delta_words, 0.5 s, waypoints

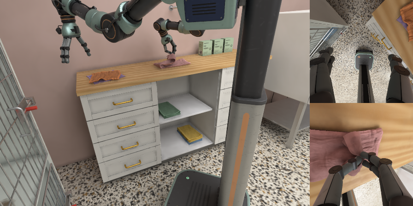R 120 271 1445, 38 91 16, 85 -41 33, 0, tips 0 -7 145, 12 6 147, -12 8 146. L -380 150 863, 0 100 0, 40 0 92, 126, tips 0 75 145, 12 -74 147, -12 -74 147. Camera 1249, -3 44 90, 100 7 0

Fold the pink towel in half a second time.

R right 27 down 22 away 10 tipaway 1 tipright 3t500529482i500475486m500478488 L right 0 tipaway 0
